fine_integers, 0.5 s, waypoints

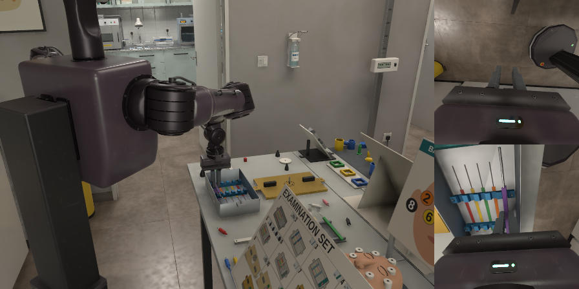R 540 -1 43, 0 1 -100, -74 68 1, 8. L 458 346 164, 0 1 -100, -70 -71 -1, 24. Base. Camera -456 -710 709, 76 53 -38, 56 -83 -3
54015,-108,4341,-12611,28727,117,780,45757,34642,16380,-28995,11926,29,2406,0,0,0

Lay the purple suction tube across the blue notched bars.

53953,-126,3269,-12609,28727,114,6,45762,34655,16372,-28998,11929,24,2406,0,6,-2
